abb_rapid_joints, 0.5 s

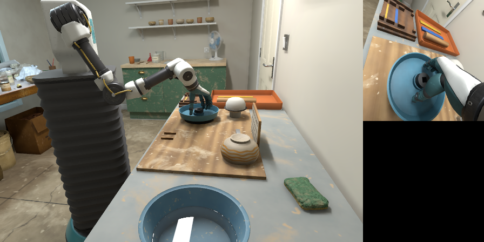R joints 19 7 94 28 -83 -33, 522 -210 59, 0 0 -100, 81 59 0, 91, tips 15 -6 125, 21 100 126, 4 100 125, -13 100 121, -28 97 106. Torso joints 449. Base. Camera 234 -1232 412, 18 91 -36, 98 -21 -5
MoveAbsJ [19.5,7.1,94.2,27.8,-82.8,-32.6], vmax, fine, tool0;
g_MoveTo 90.7;
Set_thumb [15.0,-5.9,124.7];
Set_index [21.4,99.7,125.8];
Set_middle [4.3,99.9,125.5];
Set_ring [-12.9,99.5,121.4];
Set_little [-27.8,97.4,105.6];
Set_torso [448.8];
Set_base [0.0,0.0,0.0];

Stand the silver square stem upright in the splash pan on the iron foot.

MoveAbsJ [21.7,7.8,99.3,28.2,-89.3,-29.4], vmax, fine, tool0;
g_MoveTo 90.3;
Set_thumb [15.2,-6.6,124.3];
Set_index [21.3,99.7,125.9];
Set_middle [4.4,99.8,125.1];
Set_ring [-12.8,99.5,121.5];
Set_little [-27.7,96.8,105.9];
